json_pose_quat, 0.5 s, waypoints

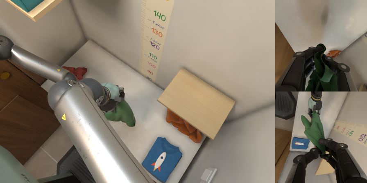R 504 -86 534, 31 1 -95, 86 43 29, 0, tips 0 -4 142, 23 2 144, 0 12 148, -23 1 144. L 515 5 170, 23 -58 -79, 97 15 17, 0, tips 0 6 142, 23 -5 144, 0 -12 147, -23 -6 145. Base. Camera 386 -278 1176, 28 21 -94, 62 -78 1
{"right": {"position": [0.504, -0.086, 0.534], "rotation": [0.132, 0.526, 0.836, 0.088], "gripper": 0.000, "thumb": [0.000, -0.004, 0.142], "index": [0.023, 0.002, 0.144], "middle": [0.000, 0.012, 0.148], "ring": [-0.023, 0.001, 0.144]}, "left": {"position": [0.515, 0.005, 0.170], "rotation": [0.294, 0.637, 0.698, -0.143], "gripper": 0.000, "thumb": [0.000, 0.006, 0.142], "index": [0.023, -0.005, 0.144], "middle": [0.000, -0.012, 0.147], "ring": [-0.023, -0.006, 0.145]}, "base": [0.000, 0.000, 0.000]}

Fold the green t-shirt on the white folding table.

{"right": {"position": [0.504, -0.108, 0.511], "rotation": [0.131, 0.526, 0.836, 0.084], "thumb": [0.000, 0.002, 0.139], "index": [0.023, 0.004, 0.145], "middle": [0.000, 0.002, 0.144], "ring": [-0.023, 0.002, 0.143]}, "left": {"position": [0.513, 0.066, 0.212], "rotation": [0.235, 0.652, 0.715, -0.095], "thumb": [0.000, -0.001, 0.139], "index": [0.023, -0.003, 0.143], "middle": [0.000, -0.003, 0.144], "ring": [-0.023, -0.004, 0.144]}}
